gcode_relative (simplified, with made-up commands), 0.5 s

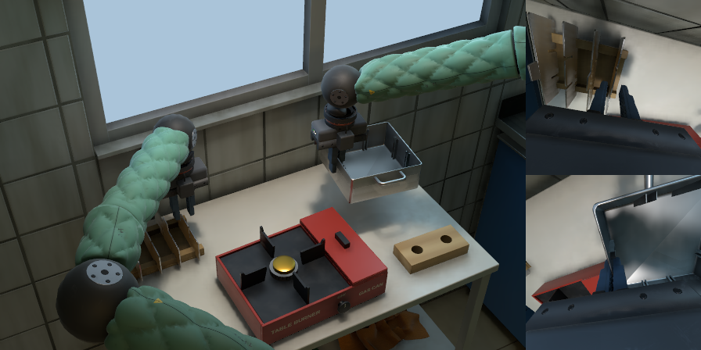R 854 57 969, 0 2 -100, -3 -100 -2, 3. L 897 401 910, 1 0 -100, 9 -100 0, 22. Camera -254 630 1985, 72 -26 -64, -35 -94 -1

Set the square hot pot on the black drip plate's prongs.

T1 G91 G1 X-36.3 Y75.6 Z23.1 A-0.2 B0.2 C-29.6 S0.2
T2 G91 G1 X0.6 Y0.1 Z-0.7 A0.0 B0.0 C0.0 S21.9
